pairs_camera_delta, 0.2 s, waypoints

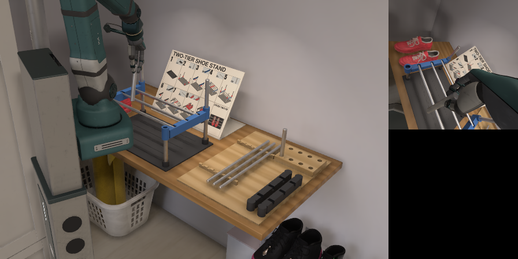R -224 -227 1652, -9 96 25, 28 -21 94, 6, tips 15 37 124, 24 58 125, 6 57 125. Base. Camera 929, 2 -88 -48

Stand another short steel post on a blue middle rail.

position x=-41 y=-10 z=+19 rotation rx=+3.9 ry=-6.1 rz=-3.7 grip=-6 thumb thumb_x=+1 thumb_y=+19 thumb_z=-7 index index_x=-3 index_y=-11 index_z=-4 middle middle_x=+0 middle_y=-8 middle_z=-4 | base forward=+0 left=+0 turn_left=+0.0
